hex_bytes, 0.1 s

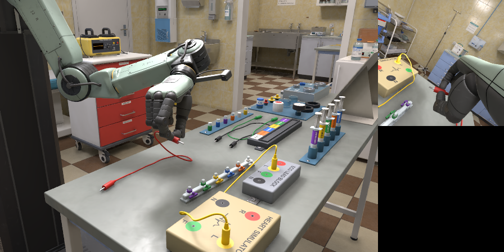R -40 254 623, -7 91 -40, -45 -39 -80, 0, tips 22 42 128, 25 67 131, 8 54 76, -13 52 68. Base. Camera 375, 0 33 94, 100 -1 0

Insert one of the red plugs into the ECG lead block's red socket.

8147927907AC7B26D4FFC800800800800800800800800800800800800800800800
